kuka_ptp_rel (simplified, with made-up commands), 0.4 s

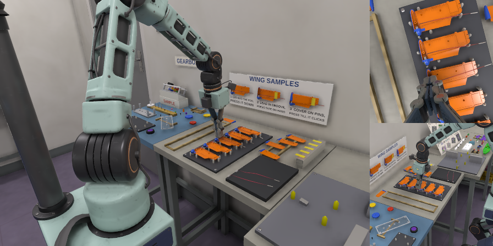R joints -44 25 -35 109 18 42 1, 507 121 36, 15 0 -99, -1 -100 0, 0. Torso joints 206. Base. Camera -116 -423 423, 59 71 -38, 75 -66 -7

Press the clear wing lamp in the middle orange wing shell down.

PTP_REL {A1 0.45, A2 0.28, A3 0.59, A4 0.60, A5 0.32, A6 -0.90, A7 -0.98}
